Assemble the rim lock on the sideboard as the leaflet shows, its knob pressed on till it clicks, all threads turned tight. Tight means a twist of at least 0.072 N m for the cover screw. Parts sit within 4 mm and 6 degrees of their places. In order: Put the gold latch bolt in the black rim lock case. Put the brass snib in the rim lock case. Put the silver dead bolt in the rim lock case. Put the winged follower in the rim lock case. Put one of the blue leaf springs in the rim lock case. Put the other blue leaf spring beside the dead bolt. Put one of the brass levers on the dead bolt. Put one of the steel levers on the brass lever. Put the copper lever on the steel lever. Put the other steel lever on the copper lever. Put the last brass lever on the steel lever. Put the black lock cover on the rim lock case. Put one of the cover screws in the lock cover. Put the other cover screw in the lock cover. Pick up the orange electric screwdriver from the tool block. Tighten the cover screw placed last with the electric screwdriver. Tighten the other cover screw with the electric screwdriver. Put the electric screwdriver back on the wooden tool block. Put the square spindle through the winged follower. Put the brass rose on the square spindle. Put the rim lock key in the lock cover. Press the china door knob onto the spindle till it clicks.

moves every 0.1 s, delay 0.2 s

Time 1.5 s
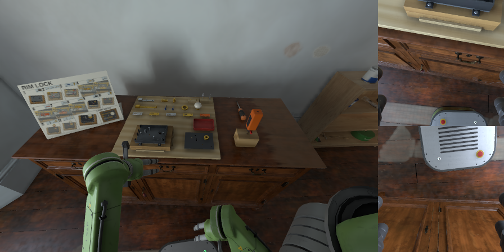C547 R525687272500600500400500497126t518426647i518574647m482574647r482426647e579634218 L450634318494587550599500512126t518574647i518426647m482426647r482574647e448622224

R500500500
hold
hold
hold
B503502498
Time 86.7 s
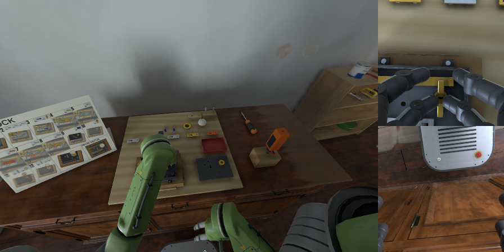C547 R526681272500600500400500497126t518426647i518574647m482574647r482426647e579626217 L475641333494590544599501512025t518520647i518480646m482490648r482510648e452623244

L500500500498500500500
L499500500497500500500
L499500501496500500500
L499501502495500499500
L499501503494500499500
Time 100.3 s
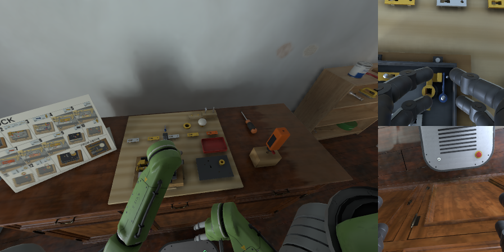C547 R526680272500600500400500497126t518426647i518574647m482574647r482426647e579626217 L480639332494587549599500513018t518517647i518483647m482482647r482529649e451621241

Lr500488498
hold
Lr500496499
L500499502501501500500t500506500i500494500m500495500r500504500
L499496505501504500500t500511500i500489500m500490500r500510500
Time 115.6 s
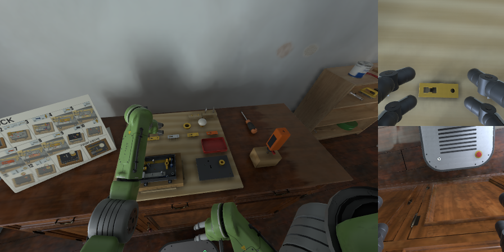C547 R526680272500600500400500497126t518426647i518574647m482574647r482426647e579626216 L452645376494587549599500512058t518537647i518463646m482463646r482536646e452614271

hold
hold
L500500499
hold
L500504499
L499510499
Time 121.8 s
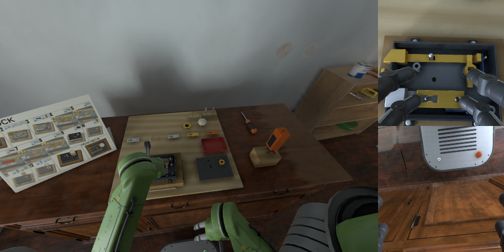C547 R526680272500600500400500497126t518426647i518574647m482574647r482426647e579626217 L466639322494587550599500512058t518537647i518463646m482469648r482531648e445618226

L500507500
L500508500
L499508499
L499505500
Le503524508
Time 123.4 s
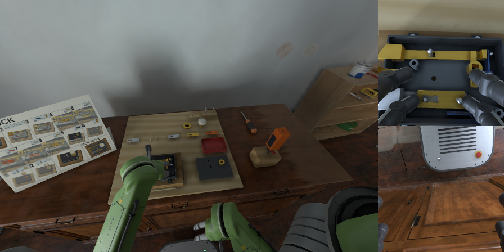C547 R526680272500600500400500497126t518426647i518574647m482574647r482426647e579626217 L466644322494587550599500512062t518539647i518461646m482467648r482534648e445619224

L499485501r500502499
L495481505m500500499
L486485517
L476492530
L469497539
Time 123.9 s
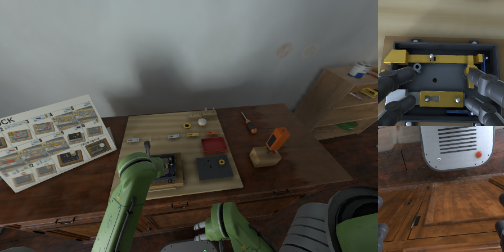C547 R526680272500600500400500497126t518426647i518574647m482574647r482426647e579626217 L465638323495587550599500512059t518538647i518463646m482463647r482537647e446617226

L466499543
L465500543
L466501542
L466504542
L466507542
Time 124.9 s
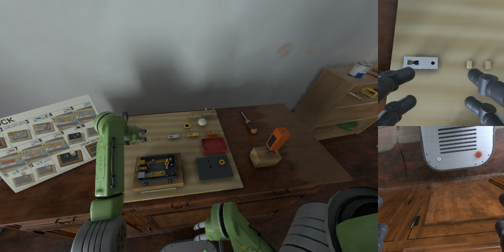C547 R526680272500600500400500497126t518426647i518574647m482574647r482426647e579626217 L435640361495587549599499512059t518537647i518463646m482463647r482537647e446615262

L486508515
L494504507
L498501502
hold
hold
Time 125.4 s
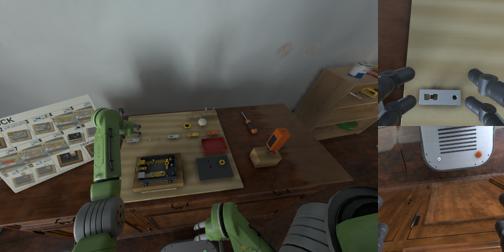C547 R526680272500600500400500497126t518426647i518574647m482574647r482426647e579626216 L424646374495587549599499512059t518537647i518463646m482463647r482537647e443614271

L500506499
L500513499
L500516499
L500513498
L500507499
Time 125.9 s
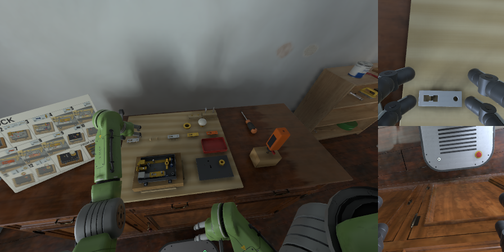C547 R526680272500600500400500497126t518426647i518574647m482574647r482426647e579626217 L424649374495587550599500512059t518537647i518463646m482463647r482537647e443616271

hold
hold
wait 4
L500498498
hold
L500499499
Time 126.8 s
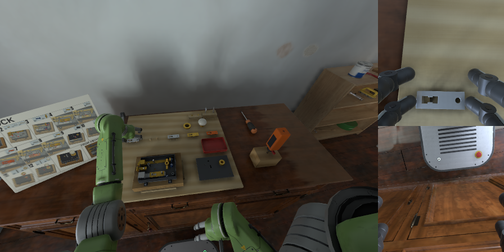C547 R526680272500600500400500497126t518426647i518574647m482574647r482426647e579626217 L424652374494587550599500512059t518537647i518463646m482463647r482537647e443617270

hold
Lm500509500r500490499
Lr500490500
Lm500509500r500491500
Lm500509500r500492500
Lr500490499
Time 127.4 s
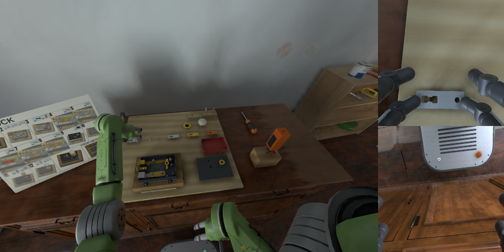C547 R526680272500600500400500497126t518426647i518574647m482574647r482426647e579626217 L424652374494587550599500512059t518537647i518463646m482468647r482531647e443617270

Lm500509499
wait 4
L500496499
L500490499
L501480499
L503473496
L511470486
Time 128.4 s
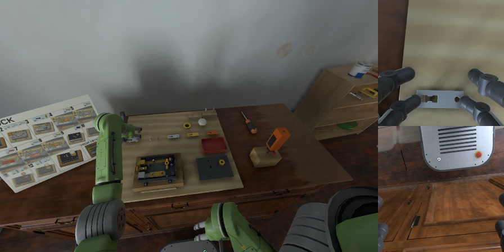C547 R526680272500600500400500497126t518426647i518574647m482574647r482426647e579626217 L424651374494587550599500512059t518537647i518463646m482468648r482531648e443616270

L520472474
L528477464
L532483459
L534489457
L535493456
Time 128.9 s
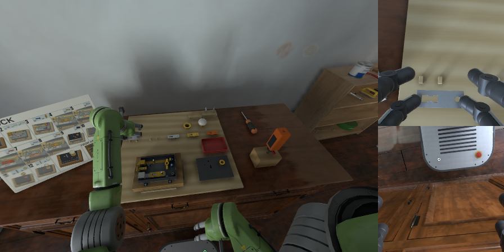C547 R526680272500600500400500497126t518426647i518574647m482574647r482426647e579626216 L431637365494586550599500512059t518537647i518463646m482468648r482531648e446613263

L535496456
L535499456
L535501456
L535501456
L532501459
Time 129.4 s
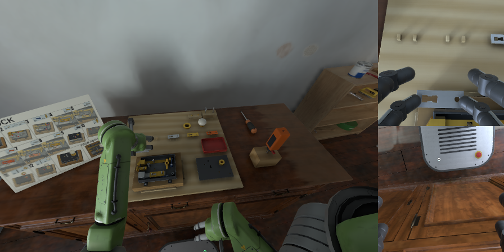C547 R526680272500600500400500497126t518426647i518574647m482574647r482426647e579626217 L449634343494586551599500512059t518537647i518463646m482468648r482531648e450616244

L528502463
L521506473
L513508483
L506506492
hold
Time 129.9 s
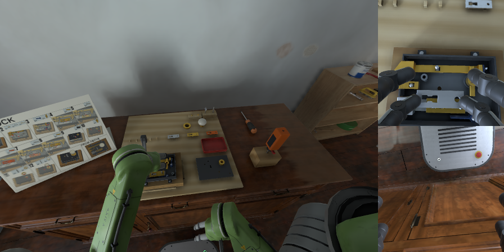C547 R526680272500600500400500497126t518426647i518574647m482574647r482426647e579626217 L464634324494586551599500512059t518537647i518463646m482468648r482531648e446616228

hold
hold
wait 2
L500501500
hold
hold
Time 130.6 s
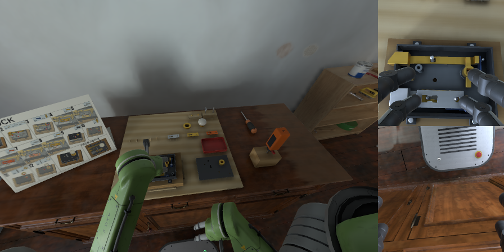C547 R526680272500600500400500497126t518426647i518574647m482574647r482426647e579626217 L465636322494587550599500512059t518537647i518463646m482468648r482531648e446616226

hold
L500503500
L501506500
L501507500
L500505500
L500504500
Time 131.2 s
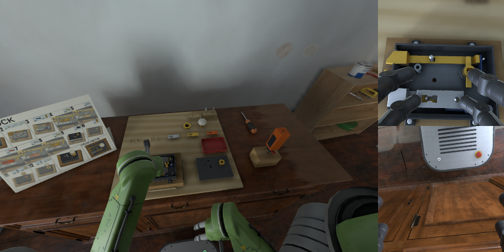C547 R526680272500600500400500497126t518426647i518574647m482574647r482426647e579626217 L466637322494587550599500512059t518537647i518463646m482468648r482531648e445617226

L500505500
L500506500
L499507500
L499507500
L500506499
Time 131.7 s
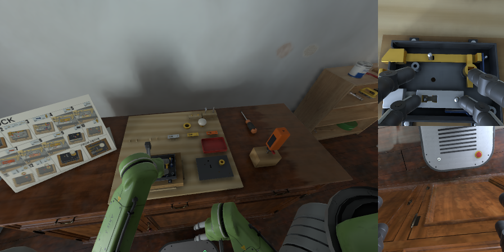C547 R526680272500600500400500497126t518426647i518574647m482574647r482426647e579626217 L466640322494587550599500512059t518537647i518463646m482468648r482531648e445618226

hold
L499502500
hold
hold
L500500500m500507499r500493499
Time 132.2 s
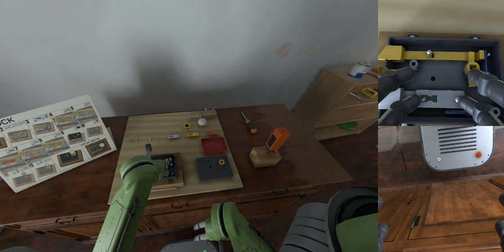C547 R526680272500600500400500497126t518426647i518574647m482574647r482426647e579626217 L466643322494587550599500512059t518537647i518463646m482468648r482531648e445618225

Lm500502500r500498500
Lt500501500i500499500m500499500r500501500
Lt500502500i500498500r500502500
Lt500503500i500497500m500497500r500503500
Lt500501500i500499500r500502500
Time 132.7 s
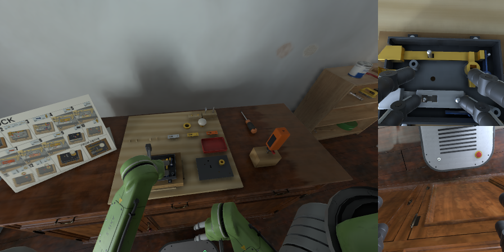C547 R526680272500600500400500497126t518426647i518574647m482574647r482426647e579626217 L466643322494587550599500512059t518538647i518463646m482468648r482531648e445619225

L500499500t500498500i500501500m500496499r500504499
L500496500i500502500m500496499r500505499
L500492500m500497499r500504499
L503486503m500499499r500502499
L508483508
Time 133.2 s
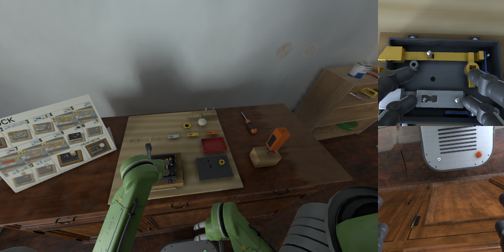C547 R526680272500600500400500497126t518426647i518574647m482574647r482426647e579626217 L466642322494587550599500512060t518538647i518462646m482463647r482536647e445618225

L519487519
L530494529
L537498536
L540499539
L540499539
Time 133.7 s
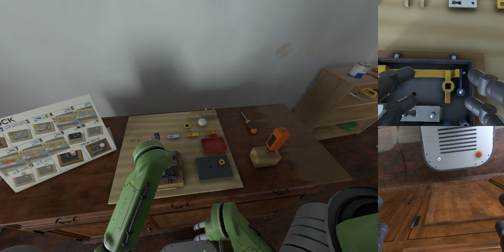C547 R526680272500600500400500497126t518426647i518574647m482574647r482426647e579626217 L475636331494587549599500512059t518537647i518462646m482463647r482537647e449616236

L540499539
L540499538
L540500538
L540502538
L540504538
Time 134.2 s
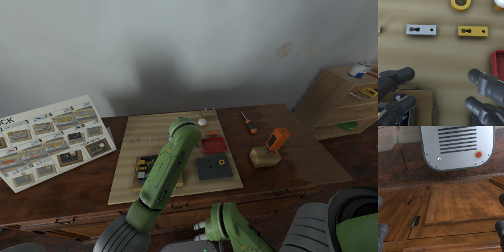C547 R526680272500600500400500497126t518426647i518574647m482574647r482426647e579626217 L495636351493587549599501512059t518537647i518463646m482463647r482537647e461612258

L540506538
L539508538
L538510537
L538512536
L535513534
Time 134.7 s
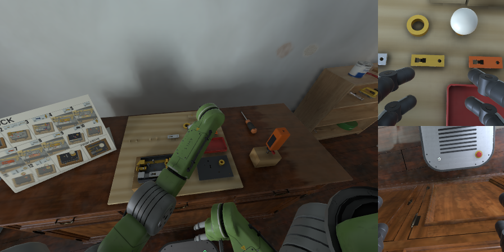C547 R526680272500600500400500497126t518426647i518574647m482574647r482426647e579626217 L516640371493587548599501512059t518537647i518463646m482463647r482537647e476605277

L531512530
L524509522
L516506515
L507503507
L502500501
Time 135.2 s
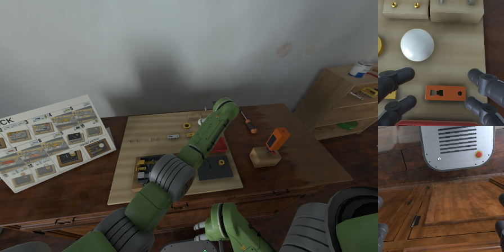C547 R525680272500600500400500497126t518426647i518574647m482574647r482426647e578626216 L532646385493587549599501512059t518537647i518463646m482463647r482537646e489595292

hold
L499499499
hold
hold
hold
hold
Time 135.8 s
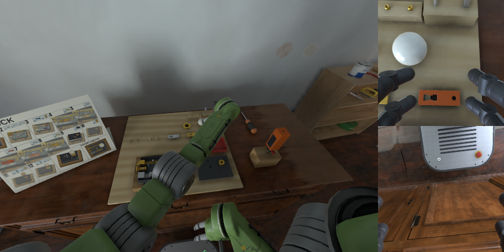C547 R525680272500600500400500497126t518426647i518574647m482574647r482426647e579626217 L533646387494587550599500512059t518537647i518463646m482463647r482537646e491594294

hold
L498505498
L498512498
L498515499
L498513499
L499508499
hold
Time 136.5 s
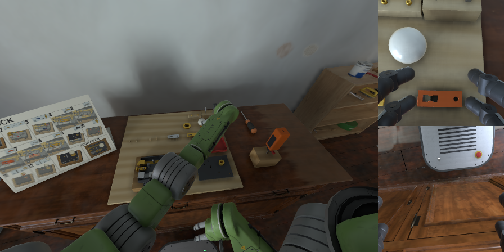C547 R525680272500600500400500497126t518426647i518574647m482574647r482426647e579626217 L533649387494587550599500512059t518537647i518463646m482463647r482537646e491596294

hold
L499499498
Lm500509500r500491500
hold
Lm500509500r500492500
Lm500509500r500492500
